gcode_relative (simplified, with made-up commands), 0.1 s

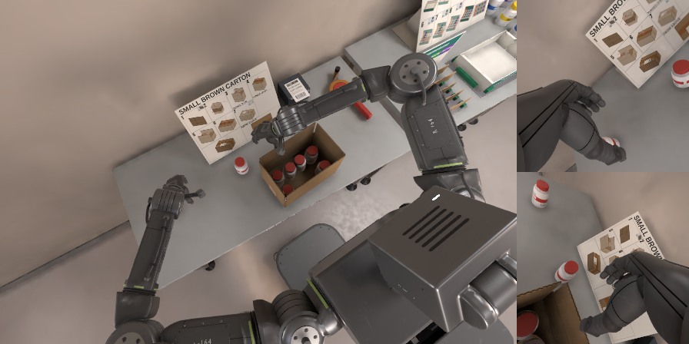R 527 -8 279, -8 -6 -100, 83 54 -9, 62, tips 13 2 104, 18 77 105, 3 77 105, -10 77 102, -23 77 91. L 526 305 297, -9 1 -100, -99 13 9, 63, tips 12 -2 105, 17 -77 105, 4 -77 105, -11 -77 102, -24 -78 91. Base. Camera 201 167 1061, 31 -11 -95, -55 -83 -8

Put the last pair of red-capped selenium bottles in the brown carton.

T1 G91 G1 X9.2 Y13.9 Z-4.4 A0.1 B0.1 C2.9 S62.1
T2 G91 G1 X11.6 Y16.7 Z-6.6 A0.0 B0.1 C0.2 S63.0
